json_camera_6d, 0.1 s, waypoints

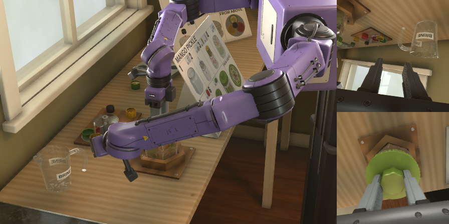R -24 27 1628, 2 88 48, 38 -45 81, 40. L -171 85 1445, -35 10 93, -90 24 -36, 38. Base. Camera 944, -3 -88 -48
{"right": {"position": [-0.024, 0.027, 1.628], "rotation": [-0.926, -0.165, 0.339, 0.376, -0.455, 0.807], "gripper": 0.040}, "left": {"position": [-0.171, 0.085, 1.445], "rotation": [0.258, 0.966, -0.005, -0.901, 0.239, -0.361], "gripper": 0.038}, "base": [0.000, 0.000, 0.000]}

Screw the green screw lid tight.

{"right": {"position": [-0.025, 0.027, 1.630], "rotation": [-0.921, -0.173, 0.348, 0.388, -0.456, 0.801], "gripper": 0.032}, "left": {"position": [-0.171, 0.084, 1.445], "rotation": [0.256, 0.967, -0.007, -0.901, 0.236, -0.363], "gripper": 0.038}, "base": [0.000, 0.000, 0.000]}
